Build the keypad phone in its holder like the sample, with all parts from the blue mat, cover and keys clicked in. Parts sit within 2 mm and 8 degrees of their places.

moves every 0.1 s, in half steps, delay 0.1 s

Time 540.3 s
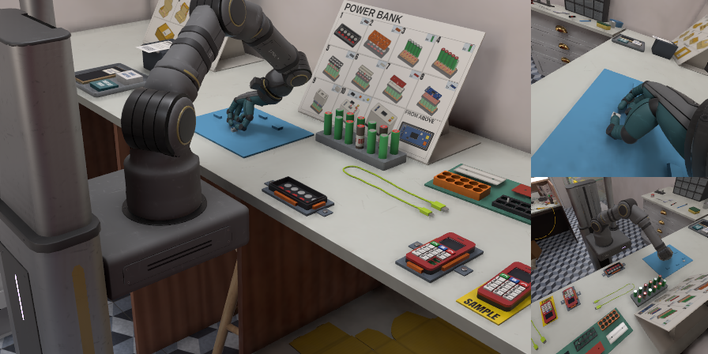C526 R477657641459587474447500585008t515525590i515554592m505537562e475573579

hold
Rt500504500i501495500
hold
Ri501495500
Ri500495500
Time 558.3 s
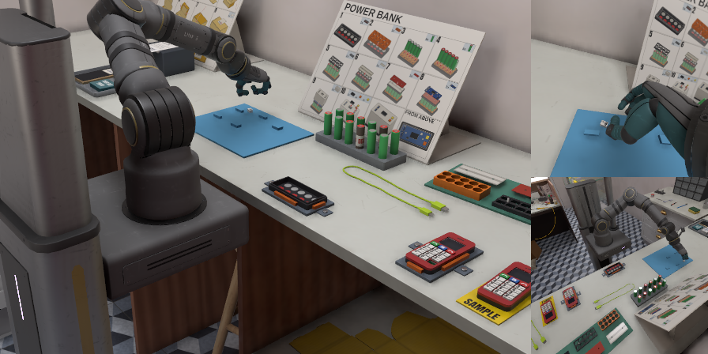C526 R487647671486588545595500531008t515525590i515554592m506537563e428577580

R500528500
R502516500
hold
hold
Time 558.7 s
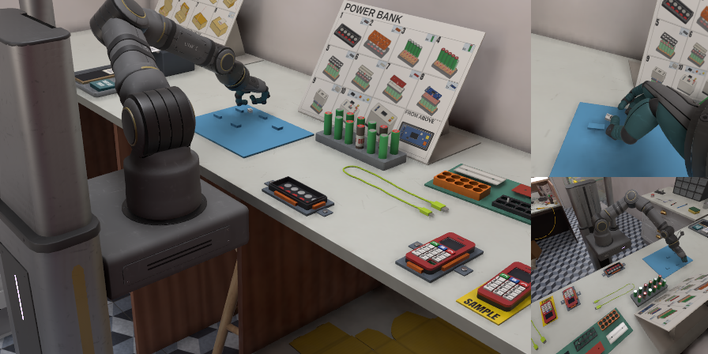C526 R487653672486588546595500530008t515525590i515554592m506537563e428579582

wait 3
R502498498
R503498496
hold
hold
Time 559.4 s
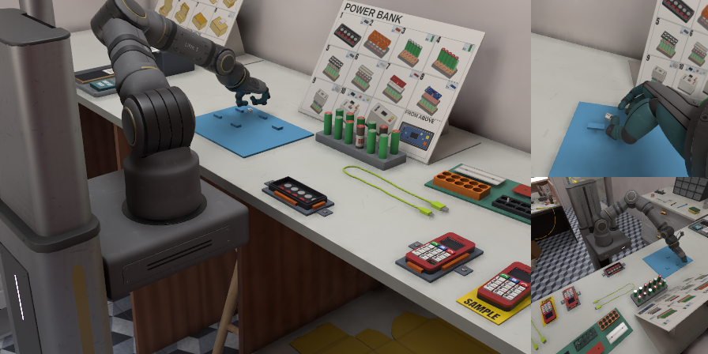C526 R487653672486588546595500530008t515525590i515554592m506537563e429579582

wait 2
R500498498
R500496498500498502500
hold
R500498498
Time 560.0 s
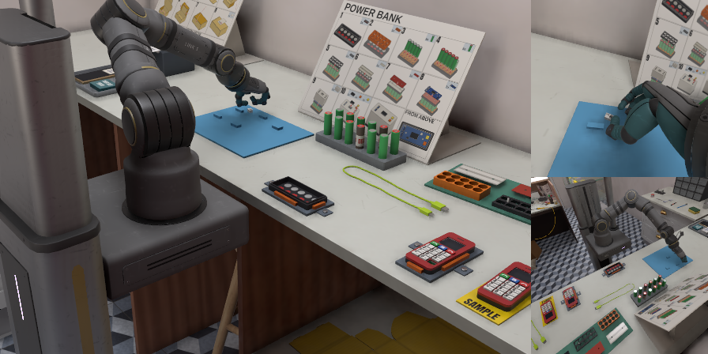C526 R487653671485588546595500531008t515525590i515554592m506537563e429579582

hold
hold
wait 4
R501502506502498500500
R500506512502496500500
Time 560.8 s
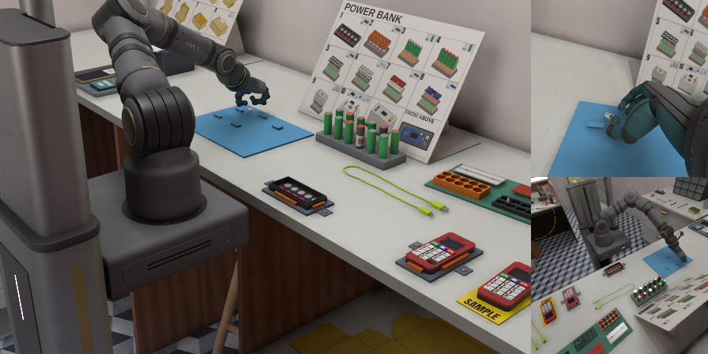C526 R487653671485588546595500531008t515525590i515554592m506537563e429578582

R501512516
R502516514
R502518511
R501516506
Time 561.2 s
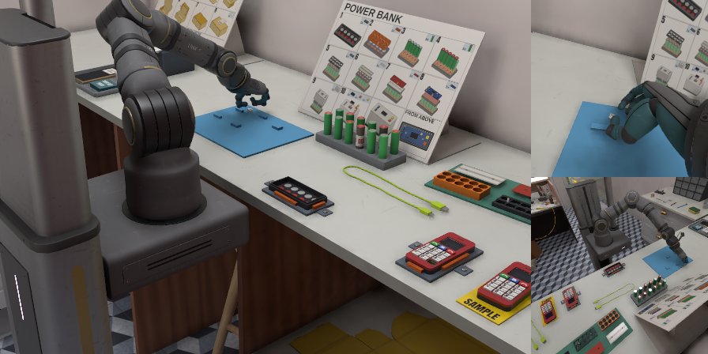C526 R486655674484587546594500533008t515525590i515554592m506537563e431579583

R502512500
hold
R502504498
hold
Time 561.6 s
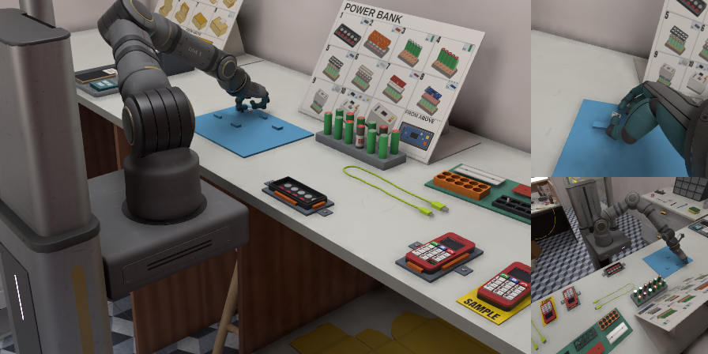C526 R486657674484587546594500533008t515525590i515554592m506537563e431581584

hold
Rt500502501i500497500
Rt500504501i501495500
Rt500504500i501495500
Rt500503500i501495500
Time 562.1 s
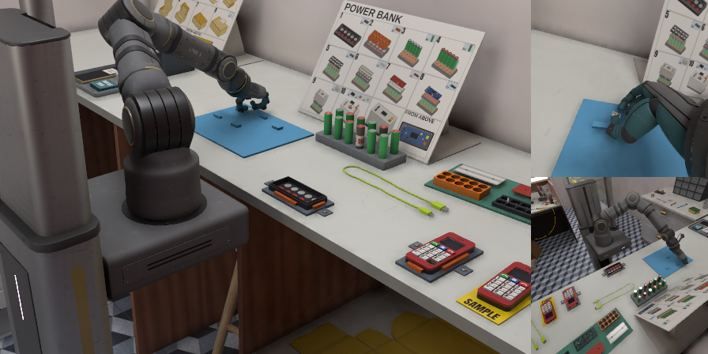C526 R487657674484587546594500533005t515526591i515551592m506537563e432581584

Ri500495500
Rt499502500i500495500
Rt500501500i500497500
Rt500501498i500498498m500500499
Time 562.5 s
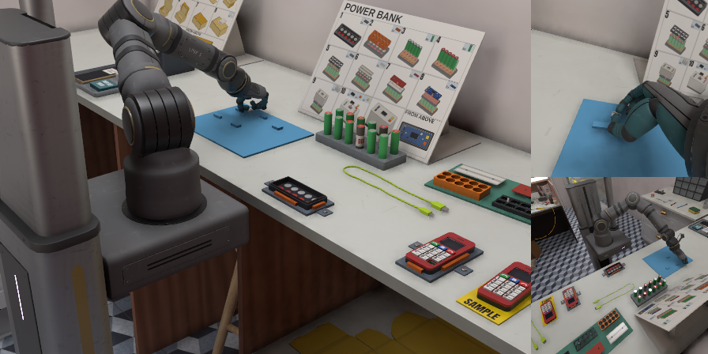C526 R487657674484587546594500533000t515529591i515546592m506537563e432581584

Rt500502498m500500497
Rt500504498i501496498
Rm500500497
Rm500500497
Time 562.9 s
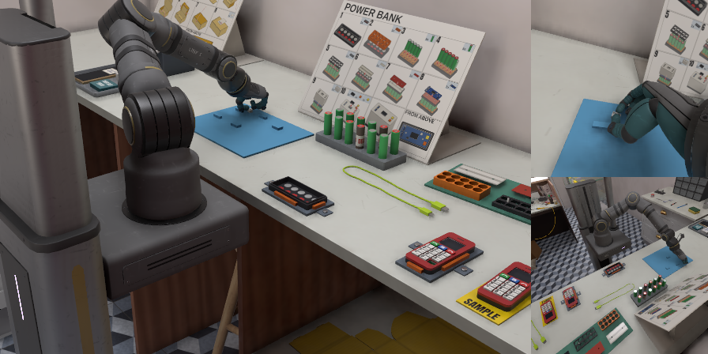C526 R487657674484587546594500533001t515528590i516546592m506537560e432581584

hold
hold
R500496500
R500492500e490506498
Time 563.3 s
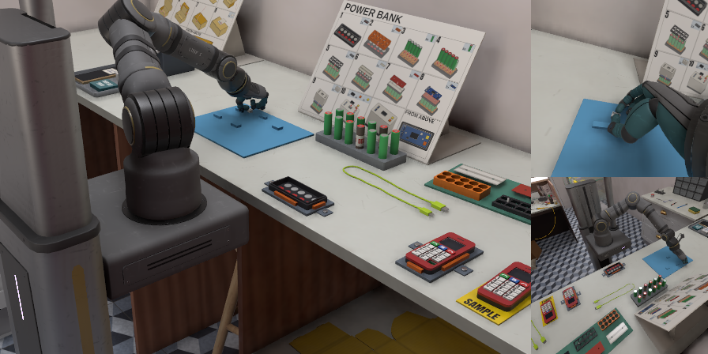C526 R487657674484587546594500533001t515528591i516546592m506537558e432581584

R500488500
R503484496
R508476489500504500500
R512472478498510500500
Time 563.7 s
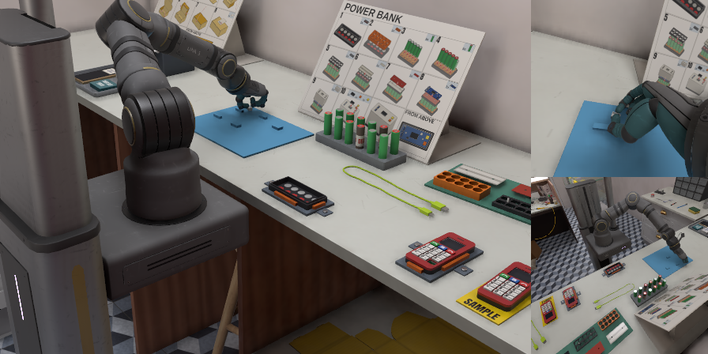C526 R486655674484587546594500533001t515528591i516546593m506537557e430581583

R522470455498520500500
R532474432498530502500
R544480406497542506500
R556488386499552508500
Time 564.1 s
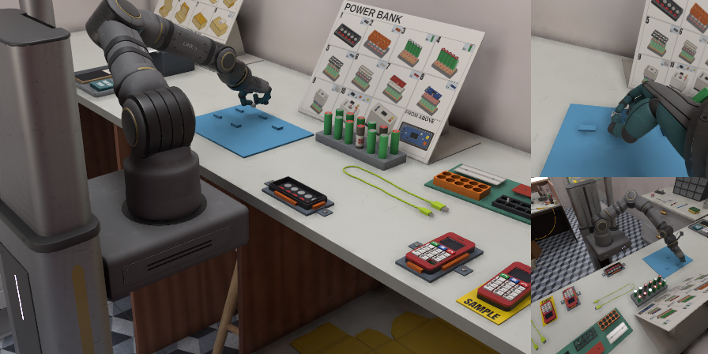C526 R490651667488588547597501523000t515528591i516546593m506537557e426580581

R562494373498558510500
R563498365498562512500
R566500363498562514500e468512484
R566500361499562516500e478506488
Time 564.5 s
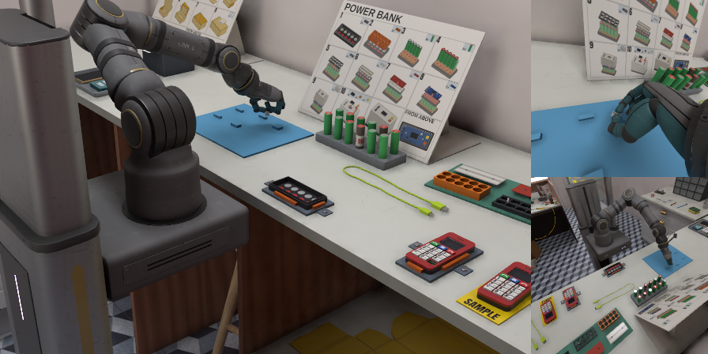C526 R499650648498587548600506493000t515528591i516546593m506537557e420580577

R566500361501562518500e489502494
R564500361503562519500
R564502361505562517500
R562502360506562515500
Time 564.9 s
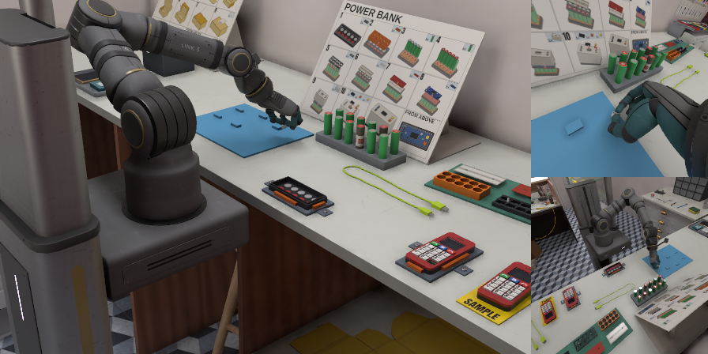C526 R509650627505587549591516462000t514528591i516546593m506537557e418580576

R562500360508562514500
R562500360506562513500
R562500360506562511500e527502519
R562502360505562509500
